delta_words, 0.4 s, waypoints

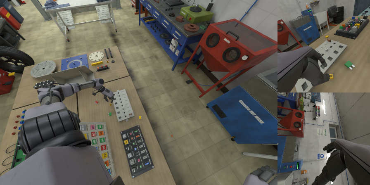R 507 494 -138, 95 30 -3, 19 -52 84, 96, tips 15 -12 123, 26 105 124, 5 106 125, -16 106 122, -40 102 103. L -288 842 371, -11 95 -30, -99 -9 7, 11, tips 15 -28 124, 22 -65 125, 5 -44 74, -11 -40 66, -27 -37 59. Base. Camera 1763, 0 87 49, 100 0 0

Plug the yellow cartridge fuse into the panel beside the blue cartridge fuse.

R right 0t500500500r500500500 L left 6 down 1 away 4 cw 1 close 1t500500500i500500500m500500500r500500500l500500500
